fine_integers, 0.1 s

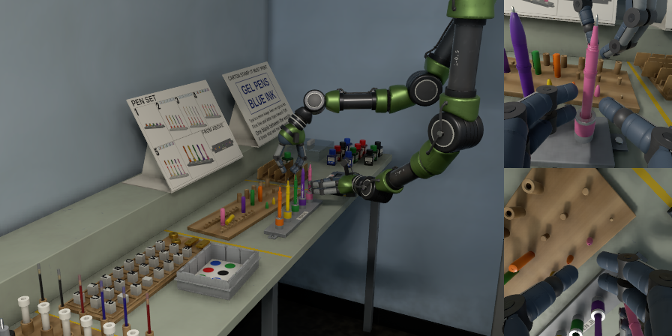R 618 0 961, 6 2 -100, -71 -70 -6, 18, tips 0 -18 145, 12 17 147, -12 16 146. L 517 18 925, 98 -1 -17, -1 -100 -1, 20, tips 0 19 146, 12 -18 147, -12 -18 147. Base. Camera -95 1711 1545, 42 -85 -30, -90 -44 0
61769,1,96073,-28587,11953,-760,1756,0,-1801,14539,1152,1690,14659,-1151,1640,14647,51731,1778,92512,24060,-228,20162,2013,0,1923,14556,1151,-1789,14676,-1151,-1811,14689,0,0,0

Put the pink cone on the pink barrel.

62011,-153,91468,-29116,11710,-153,1763,0,-1808,14536,1152,1759,14627,-1151,1604,14652,52838,1831,92485,24074,-242,20119,2017,0,1930,14553,1151,-1737,14631,-1151,-1822,14684,2,5,-1
